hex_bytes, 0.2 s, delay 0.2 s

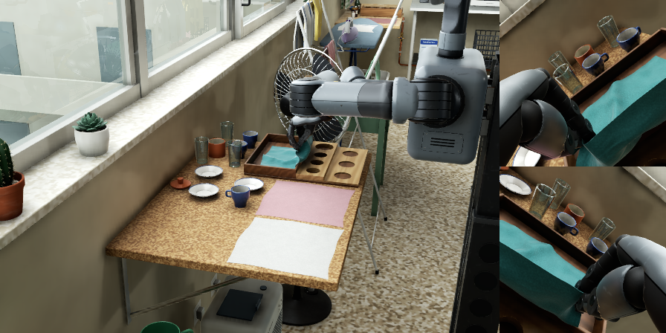R 217 692 1989, -16 99 -4, -96 -14 24, 0, tips 13 46 123, 24 49 125, 6 55 125, -13 48 121. L 165 690 1837, -11 99 12, 93 15 -34, 0, tips 7 -48 120, 23 -38 120, 6 -58 128, -13 -47 121. Base. Camera 794, 0 39 92, 100 0 0

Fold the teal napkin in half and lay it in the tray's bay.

7FD88981F84C7ED802FFF8008008008008008008008008008008008007EF77281D7A98017F8FFF800800800800800800800800800800800800800800800
